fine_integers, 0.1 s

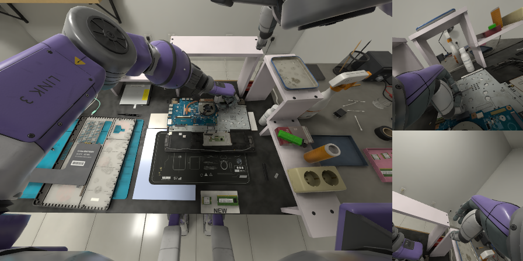R 475 -145 347, 39 -15 -91, 85 -32 42, 26, tips 15 26 125, 24 67 125, 6 67 125, -10 40 66. L 521 -145 30, -14 -33 -93, -12 94 -32, 3, tips 18 -32 107, 19 -56 108, 6 -44 74, -10 -40 66. Base. Head 0 63. Camera 164 0 502, 46 0 -89, 0 -100 0
47477,-14550,34706,22740,15687,3468,2589,1512,2647,12472,2403,6727,12526,605,6746,12527,-1012,4039,6583,52127,-14469,3010,1415,-29390,4942,329,1776,-3158,10726,1880,-5600,10845,644,-4374,7383,-1030,-3988,6609,0,0,0,-14,10986

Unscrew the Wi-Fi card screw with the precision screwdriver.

47503,-14566,34698,22742,15687,3467,2616,1516,2633,12474,2402,6734,12525,603,6779,12533,-1020,4003,6598,52036,-14554,2853,1388,-29364,5042,0,1776,-3358,10525,1880,-5300,10645,640,-4337,7308,-1031,-4006,6562,2,2,1,-20,10968
